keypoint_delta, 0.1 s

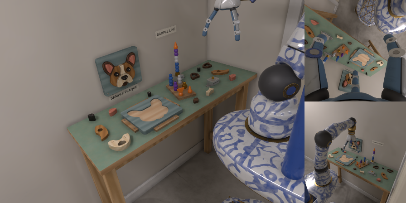R 262 254 874, 0 100 0, -73 0 -69, 142, tips 0 -82 147, 71 41 147, -71 41 147. Base. Camera 622, -6 52 85, 99 12 0

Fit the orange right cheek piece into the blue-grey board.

R500500500 B538519500
